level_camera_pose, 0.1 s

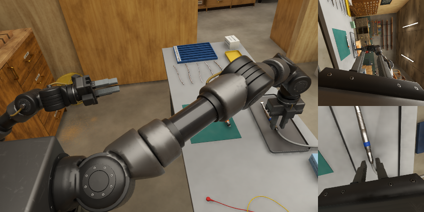R 398 659 610, 0 100 0, 100 0 4, 26. L -189 452 647, 97 0 25, 8 -95 -32, 36. Camera 1542, -5 65 76, 100 8 0
R599665403500600500600500504026 L453613412597500525508405468036

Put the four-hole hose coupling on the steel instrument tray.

R596654400500600500600500504051
